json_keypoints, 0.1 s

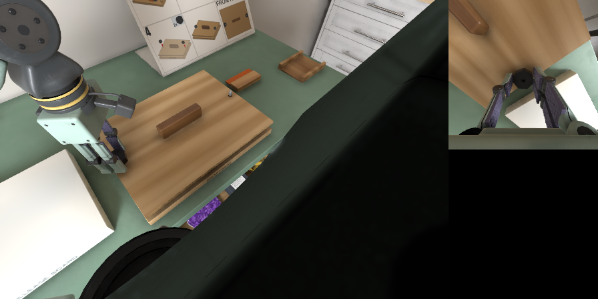R 517 -29 75, 0 0 -100, -79 61 0, 37. Base. Head -41 56. Camera 210 -47 418, 42 -37 -83, -66 -75 0
{"arm": {"points": [517.1, -28.8, 195.5, 539.4, -46.3, 75.5, 494.1, -11.4, 75.5]}, "base": [0.0, 0.0, 0.000], "head": [-0.717, 0.973]}

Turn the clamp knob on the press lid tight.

{"arm": {"points": [518.1, -28.0, 195.5, 528.9, -50.3, 75.5, 506.8, -5.6, 75.6]}, "base": [0.0, -0.2, 0.000]}
